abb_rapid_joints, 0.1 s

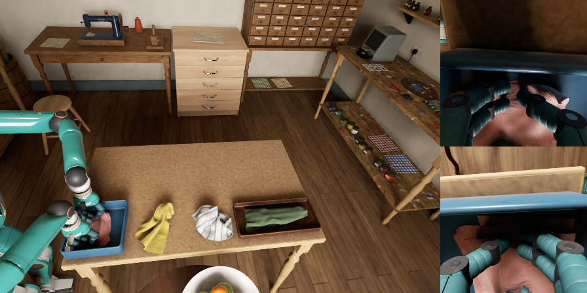R joints 83 42 -82 100 -101 73 77, 439 -61 27, 6 7 -100, -100 1 -6, 7, tips 0 -13 145, 12 12 147, -12 11 146. L joints 76 37 -72 95 -103 81 73, 439 43 26, 0 -8 -100, 100 1 0, 7, tips 0 12 145, 12 -12 146, -12 -12 147. Torso joints 484. Base. Camera 812 -579 1000, 14 71 -69, 99 -13 7
T_ROB_R: MoveAbsJ [82.7,41.7,-82.3,99.7,-101.0,72.5,76.7], vmax, fine, tool0;
T_ROB_R: g_MoveTo 7.2;
T_ROB_R: Set_thumb [0.0,-12.9,145.4];
T_ROB_R: Set_index [11.5,11.8,146.7];
T_ROB_R: Set_middle [-11.5,11.0,146.2];
T_ROB_L: MoveAbsJ [76.0,36.9,-71.8,95.0,-103.0,80.8,72.9], vmax, fine, tool0;
T_ROB_L: g_MoveTo 6.9;
T_ROB_L: Set_thumb [0.0,12.2,145.4];
T_ROB_L: Set_index [11.5,-11.8,146.5];
T_ROB_L: Set_middle [-11.5,-11.7,146.5];
Set_torso [483.9];
Set_base [0.0,0.0,0.0];

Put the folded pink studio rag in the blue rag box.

T_ROB_R: MoveAbsJ [82.7,41.5,-82.3,98.8,-100.8,72.4,76.0], vmax, fine, tool0;
T_ROB_R: g_MoveTo 10.0;
T_ROB_R: Set_thumb [0.0,-13.1,145.4];
T_ROB_R: Set_index [11.5,17.5,149.2];
T_ROB_R: Set_middle [-11.5,11.2,146.2];
T_ROB_L: MoveAbsJ [76.1,36.5,-71.8,93.9,-102.8,80.8,72.2], vmax, fine, tool0;
T_ROB_L: g_MoveTo 7.0;
T_ROB_L: Set_thumb [0.0,12.8,145.7];
T_ROB_L: Set_index [11.5,-12.0,146.9];
T_ROB_L: Set_middle [-11.5,-11.4,146.4];
